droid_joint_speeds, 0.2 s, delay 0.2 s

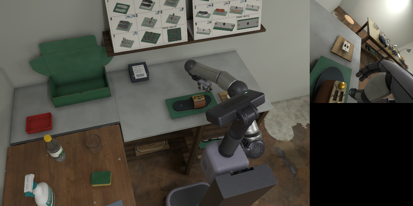R joints 141 -5 25 71 -33 -102 146, 490 -89 153, 0 1 -100, -47 -88 -1, 26, tips 13 20 104, 20 59 105, 5 59 105, -8 34 56. Torso joints 724. Base. Camera -339 448 1274, 57 -17 -80, -26 -97 2

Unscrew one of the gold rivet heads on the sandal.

[-0.06, 0.01, -0.03, 0.11, -0.01, 0.15, 0.06, 0.73, -0.001, 0.023, -0.006, 0.000, -0.007, -0.002, 0.000, -0.009, -0.005, -0.002, 0.000, -0.005, 0.000, 0.000, 0.000, 0.00]
